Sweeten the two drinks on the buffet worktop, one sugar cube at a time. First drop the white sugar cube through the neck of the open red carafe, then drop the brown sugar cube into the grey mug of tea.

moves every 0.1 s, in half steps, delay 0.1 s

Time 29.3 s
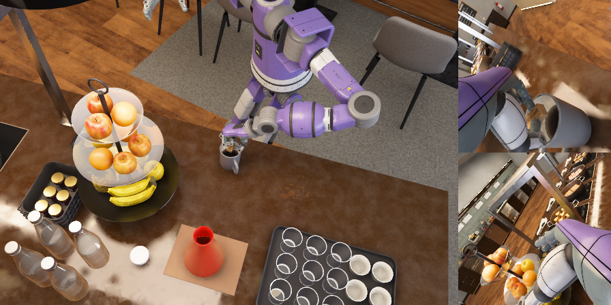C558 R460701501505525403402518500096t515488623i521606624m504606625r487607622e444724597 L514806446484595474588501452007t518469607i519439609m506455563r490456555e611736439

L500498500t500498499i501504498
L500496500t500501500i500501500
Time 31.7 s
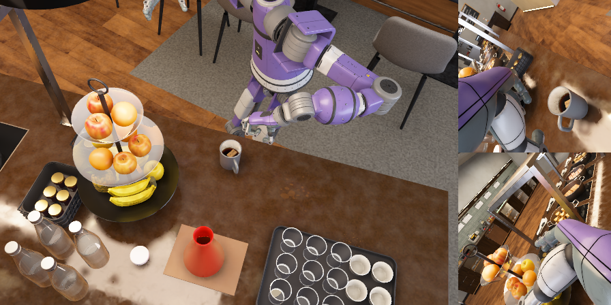C558 R460701501505525403402518500096t515488623i521606624m504606625r487607622e444724597 L534777438484595474588501452030t516484607i516423607m506456574r490460566e630741457

hold
hold
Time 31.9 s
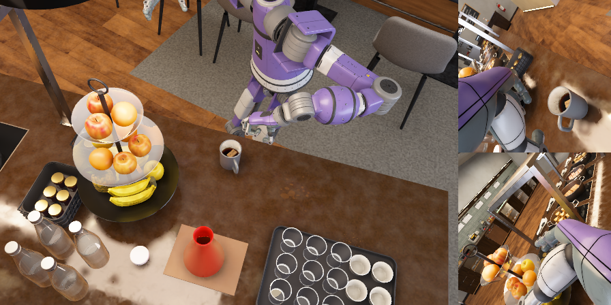C558 R460701501505525403402518500096t515488623i521606624m504606625r487607622e444724597 L533777438484595474588501452030t516484607i516423607m506456574r490460566e630741457

hold
hold
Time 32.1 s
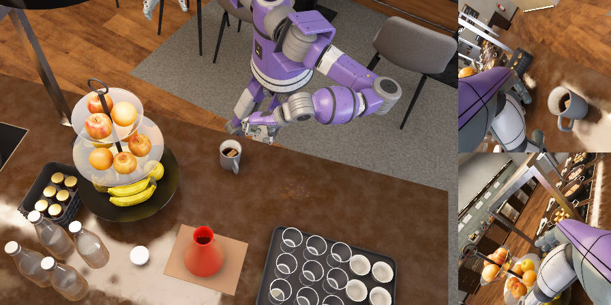C558 R460701501505525403402518500096t515488623i521606624m504606625r487607622e444724597 L533777438484595474588501452030t516484607i516423607m506456574r490460566e630741457

hold
hold
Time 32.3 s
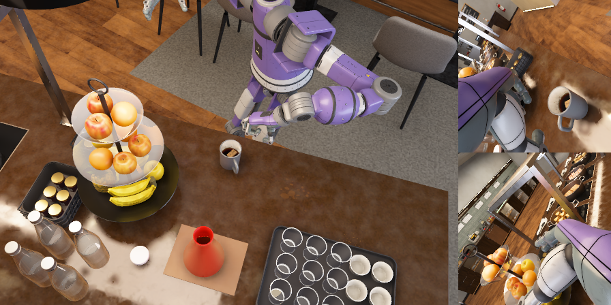C558 R460701501505525403402518500096t515488623i521606624m504606625r487607622e444724597 L533777438484595474588501452030t516484607i516423607m506456574r490460566e630741457

hold
hold
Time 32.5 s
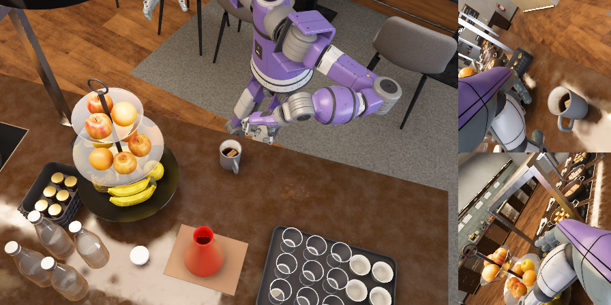C558 R460701501505525403402518500096t515488623i521606624m504606625r487607622e444724597 L533777438484595474588501452030t516484607i516423607m506456574r490460566e630741457

hold
hold
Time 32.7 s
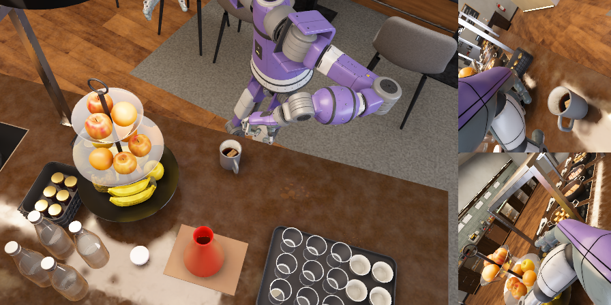C558 R460701501505525403402518500096t515488623i521606624m504606625r487607622e444724597 L533777438484595474588501452030t516484607i516423607m506456574r490460566e630741457

done
